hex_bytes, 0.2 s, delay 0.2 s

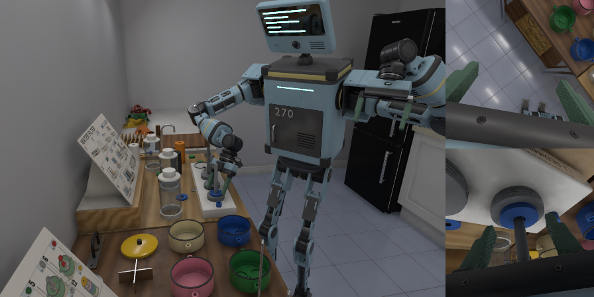R -19 571 1093, -32 86 -40, 78 1 -62, 70. L 456 199 810, -28 90 -34, -79 -1 62, 110. Base. Camera 654, 0 33 94, 100 -1 0

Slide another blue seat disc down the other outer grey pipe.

6C97FD5F38008008005DE800800800800800800000800800800
